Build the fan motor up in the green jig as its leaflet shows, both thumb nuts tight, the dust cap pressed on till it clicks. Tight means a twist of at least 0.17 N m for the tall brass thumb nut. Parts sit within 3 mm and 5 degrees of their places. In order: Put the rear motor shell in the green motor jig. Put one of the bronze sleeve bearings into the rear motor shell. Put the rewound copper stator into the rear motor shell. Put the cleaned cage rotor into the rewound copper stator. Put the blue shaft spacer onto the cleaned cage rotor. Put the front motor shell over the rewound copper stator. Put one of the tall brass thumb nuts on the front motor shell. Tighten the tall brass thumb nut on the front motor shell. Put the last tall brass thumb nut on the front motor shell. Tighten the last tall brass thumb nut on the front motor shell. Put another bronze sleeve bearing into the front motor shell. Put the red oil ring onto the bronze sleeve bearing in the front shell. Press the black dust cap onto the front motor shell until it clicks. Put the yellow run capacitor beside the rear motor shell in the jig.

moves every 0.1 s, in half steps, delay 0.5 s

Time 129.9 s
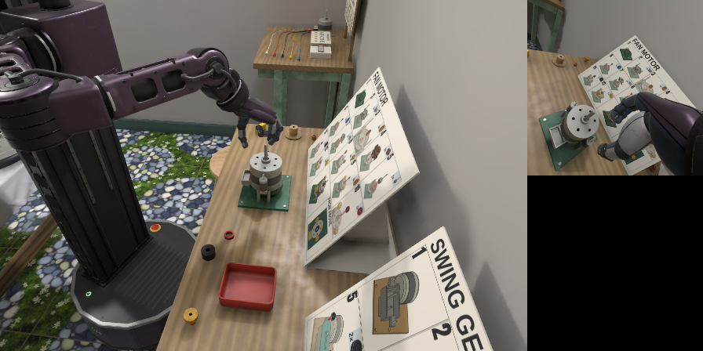C539 R495596399501600500595499532042t513511605i520566606m505565606r492534555l482532550e419555355

R461524397500516500500
R461526397498516500500
R462530402498516502500
R462536402500518502500
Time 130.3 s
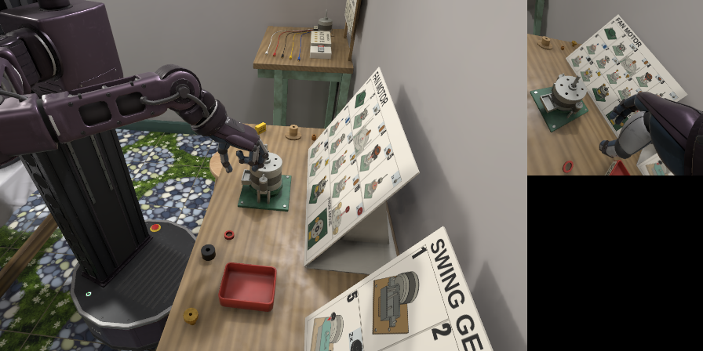C539 R487598377500600500598500521037t513515605i520564606m505564605r492534555l482532550e405557346

R464542402500516500500
R465550406500516500500e461518493
R467556411498516500500e470518495
R471562426498516500500e480520498
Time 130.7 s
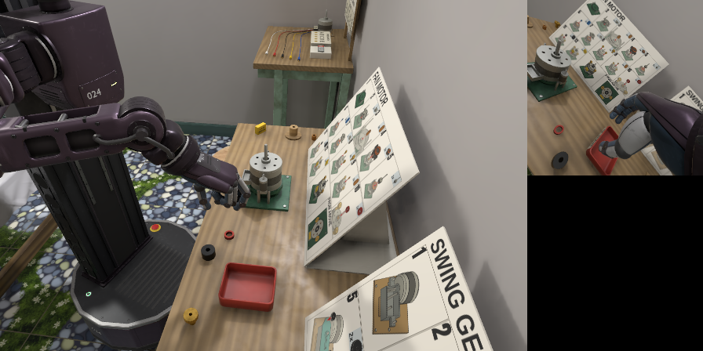C539 R480602359501600500599499511038t513514605i520564606m505565605r492534555l482532550e392559341

R479564446498514500500e488522499
R487554466500510500500
R494540482500506500500
R497520495
